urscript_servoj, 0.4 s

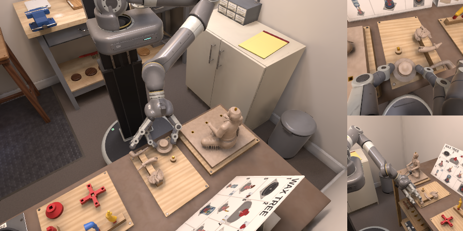R joints -78 90 -50 142 154 58 -10, 494 1 42, 64 -18 -74, -22 -98 5, 53, tips 0 -39 176, 30 124 157, 0 37 179, -30 124 158. Torso joints 920. Camera 950 -168 774, -58 28 -76, 44 90 -1
servoj([-1.3669, 1.5704, -0.8763, 2.4795, 2.6809, 1.0169, -0.1784])
rq_move(167)
set_thumb([0.000, -0.039, 0.176])
set_index([0.030, 0.124, 0.157])
set_middle([0.000, 0.037, 0.179])
set_ring([-0.030, 0.124, 0.158])
set_torso([0.920])

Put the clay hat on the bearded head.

servoj([-1.3668, 1.5699, -0.8768, 2.4798, 2.6796, 1.0168, -0.1782])
rq_move(208)
set_thumb([0.000, -0.029, 0.176])
set_middle([0.000, 0.025, 0.178])
set_ring([-0.030, 0.125, 0.157])
